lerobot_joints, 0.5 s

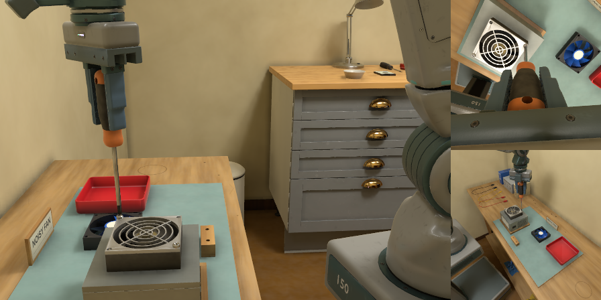R joints 21 12 4 97 -2 72 136, 494 -144 273, -2 -1 -100, 46 -89 0, 32. Torso joints 461. Camera 504 438 408, -27 -91 -30, -96 28 0
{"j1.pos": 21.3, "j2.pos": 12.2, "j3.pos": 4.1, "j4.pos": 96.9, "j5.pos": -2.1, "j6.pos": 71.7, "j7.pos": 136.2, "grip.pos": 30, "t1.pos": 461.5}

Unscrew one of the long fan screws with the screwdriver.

{"j1.pos": 21.3, "j2.pos": 12.4, "j3.pos": 4.1, "j4.pos": 97.5, "j5.pos": -2.1, "j6.pos": 70.8, "j7.pos": 136.4, "grip.pos": 20, "t1.pos": 461.3}
